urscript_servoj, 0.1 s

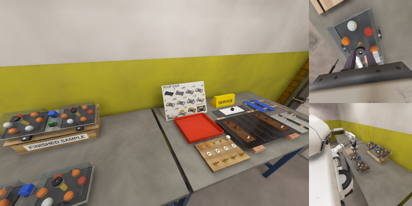R joints -96 102 93 68 -102 -92 -53, 541 556 116, -1 0 -100, 99 -16 -1, 29. Torso joints 620. Base. Camera 256 -26 583, 81 -25 -53, -29 -96 0
servoj([-1.6676, 1.7756, 1.6233, 1.1791, -1.7736, -1.6032, -0.9224])
rq_move(187)
set_torso([0.620])
set_base([0.000, 0.000, 0.0000])

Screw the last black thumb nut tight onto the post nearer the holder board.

servoj([-1.6710, 1.7633, 1.6033, 1.1833, -1.7546, -1.6123, -0.4115])
rq_move(201)
set_base([0.000, 0.000, 0.0001])
